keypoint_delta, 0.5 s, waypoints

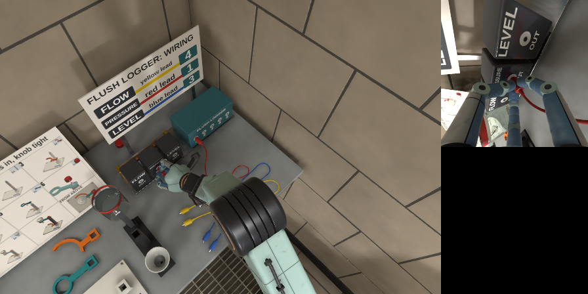R -211 930 409, -66 57 50, 23 78 -59, 6, tips 0 -6 142, 13 6 145, -12 6 146. Base. Camera 995, -1 88 48, 100 1 0

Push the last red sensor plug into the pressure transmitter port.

R494500506500504497497495505t500504498i477492486m523493486 B500500500
